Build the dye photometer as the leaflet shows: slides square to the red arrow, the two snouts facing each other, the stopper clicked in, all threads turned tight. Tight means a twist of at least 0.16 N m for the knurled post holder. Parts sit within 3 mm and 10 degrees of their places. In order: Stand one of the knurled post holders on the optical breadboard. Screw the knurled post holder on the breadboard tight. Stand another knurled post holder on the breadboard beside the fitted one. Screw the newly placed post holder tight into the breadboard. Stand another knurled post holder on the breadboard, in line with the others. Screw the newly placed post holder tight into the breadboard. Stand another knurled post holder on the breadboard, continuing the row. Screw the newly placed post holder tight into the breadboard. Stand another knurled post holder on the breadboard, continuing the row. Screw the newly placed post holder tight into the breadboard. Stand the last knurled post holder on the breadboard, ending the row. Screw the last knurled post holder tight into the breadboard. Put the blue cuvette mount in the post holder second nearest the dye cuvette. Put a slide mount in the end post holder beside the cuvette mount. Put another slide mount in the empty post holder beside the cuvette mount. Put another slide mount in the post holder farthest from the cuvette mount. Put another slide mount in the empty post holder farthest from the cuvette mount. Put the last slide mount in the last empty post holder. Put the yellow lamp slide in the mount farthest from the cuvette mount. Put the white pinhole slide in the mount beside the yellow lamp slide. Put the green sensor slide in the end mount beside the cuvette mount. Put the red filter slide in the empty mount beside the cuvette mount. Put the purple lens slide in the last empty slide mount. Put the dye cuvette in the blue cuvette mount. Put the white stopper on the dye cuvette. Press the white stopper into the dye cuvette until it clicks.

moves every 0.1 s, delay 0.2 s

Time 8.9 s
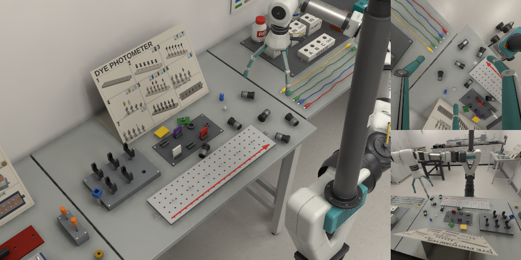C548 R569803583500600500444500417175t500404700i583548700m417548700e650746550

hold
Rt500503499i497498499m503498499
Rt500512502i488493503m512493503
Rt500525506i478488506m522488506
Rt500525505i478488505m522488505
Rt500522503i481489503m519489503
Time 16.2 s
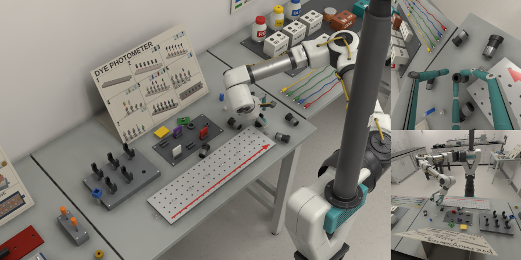C548 R561841571534579551456561434031t500473699i517509699m483509699e616751556

hold
R500499499
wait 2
R502498501493500505500i498500500m502500500
R503497503485500510500i500500501m500500501
R505496505478500515500t500499500i501501500m499501500
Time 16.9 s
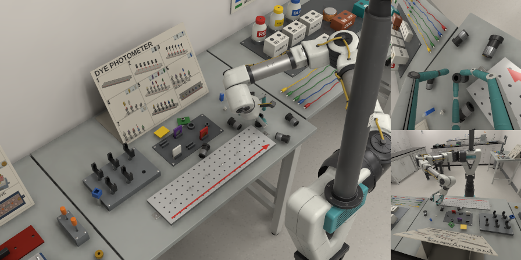C548 R560841570533580550456560433031t500473699i517509699m483509699e617752556

R506497506476500517500t500498500i502501500m499501500
R505497506475500517500t500497500i502501499m498501499
R505498506475500517500t500497500i503502500m498501500
R504498506475500517500i503502500m497502500
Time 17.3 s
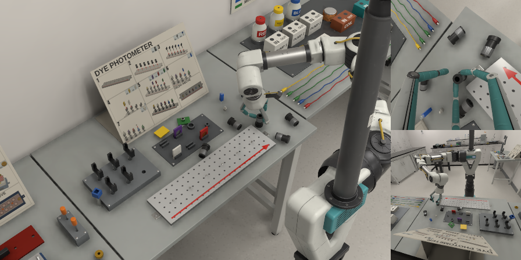C548 R561841571520594528448534422035t500471699i519510699m481510699e634754555

R504499506477500517500t500501500i505504500m495503500
R501499502483500513500i505503500m495503500
R498499498
R495499495
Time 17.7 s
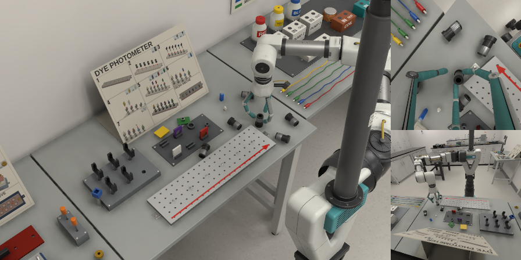C548 R561842571503600503445504417044t500470699i524514699m476513699e646758553

R495499493
hold
hold
hold
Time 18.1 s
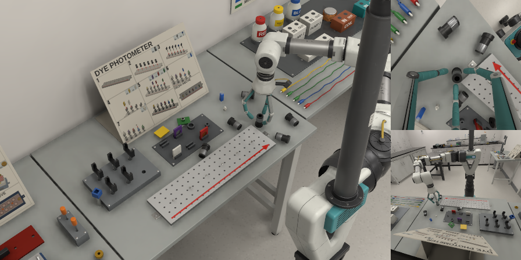C548 R560842570500600500445500416046t500471699i525514699m475514699e647759552

hold
R500499498t500505500i496498500m504498500
R501498497
Rt500505500i496498500m504498500
R501498498t500505500i496498500m504498500
Rt500505500m504498500
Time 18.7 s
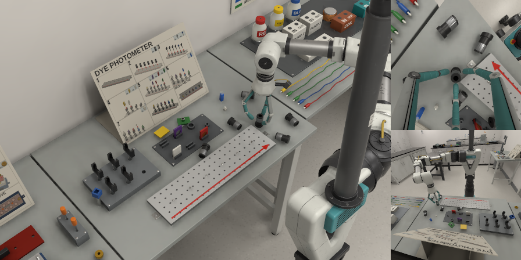C548 R560842569500600500445500416037t500475699i522513699m478512699e647759552

Rt500505500i496498500m504498500
Rt500505500i496498500m504498500
Rt500505500m504498500
Rt500505500i497498500m504498500
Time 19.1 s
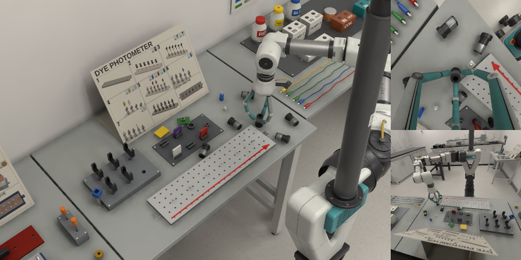C548 R560842569500600500445500416026t500482699i518510699m483510699e647759552

Rt500499500i496498500m499500500
Rt500503499i498499499m503498499
Rt500508497i492495497m509494497
R500497498500498500500t500512496i489494496m514492495
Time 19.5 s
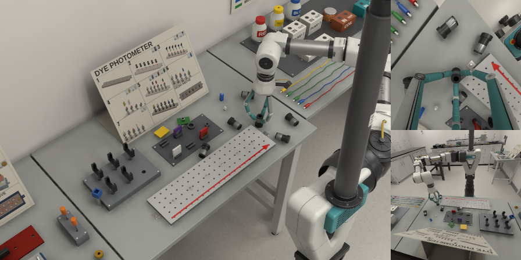C548 R560842569500600500445500416022t500483700i515509699m484509700e647759552

R499489497500490500500t500510497
R499480495500479500500i489493496e500493500
R497479492500464500500m513491495e500492500
R497484490500450500500e500494500
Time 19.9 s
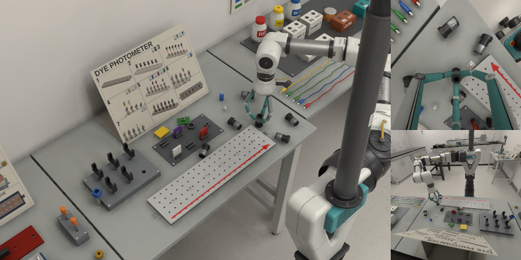C548 R560839569500600500452500412020t500486699i514509699m485509699e647758552

R496490489500442500500t500510497i488493496m514491495e500497500
R496494488500437500500i487493495m515490494
R496496487500436500500t500512496i485492494m517489493
R496497488500436500500t500513496i484491494m518489493
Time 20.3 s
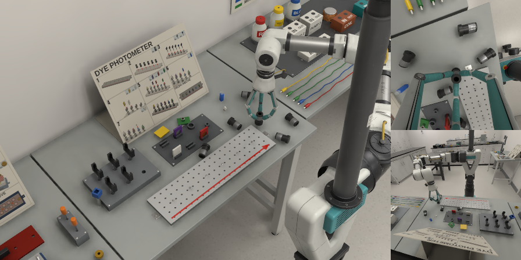C548 R559836566500600500508500400019t500486699i514508699m485509699e647756552

R496497488500436500500
R496497488500435500500e500499500
R496497487499435500500
R496497487499435500500
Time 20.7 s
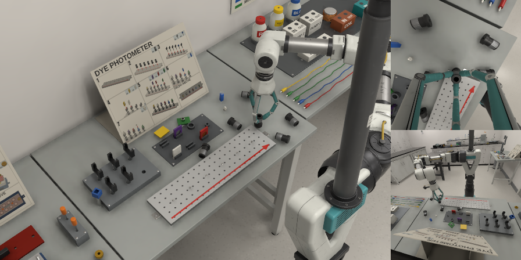C548 R558835563500600500570500429019t500486699i514508699m485509699e646757553

R496497487499436500500
R496497488500436501500
R496497488500436501500
R496497488500435501500e500499500
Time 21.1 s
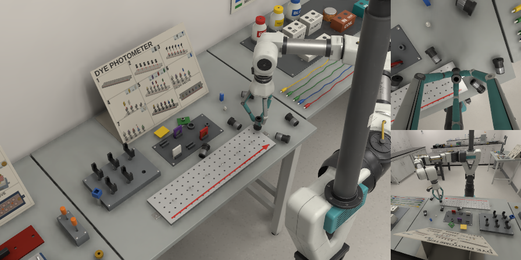C548 R557835559501600500600499491019t500486699i514508699m485509699e645757553

R496497488500435500500
R496496488500435500500
R496496487500435500500
R496496488500436500500i484492494m518488492
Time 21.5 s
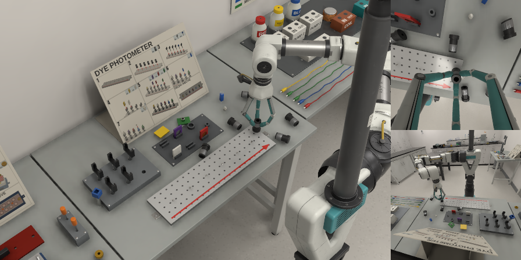C548 R555834556500600500582500558019t500486699i514508699m485509699e644756553

R496497488499436500500e497502501
R496497488499436500500e497501501
R496497488499435500500e498500501
R496497487500435501500e499500500
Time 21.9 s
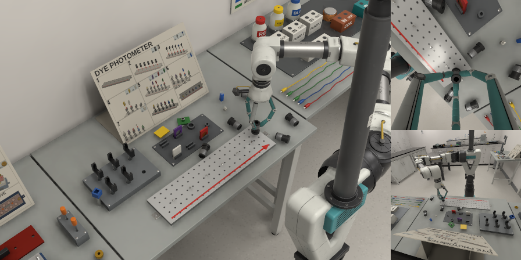C548 R554834552500600500525500597019t500486699i514509699m485509699e643757554

R496497487500435501500e499500500
R496497488500435500500e498501501
R496498488500435500500e496502501
R496499488500436500500e497503501
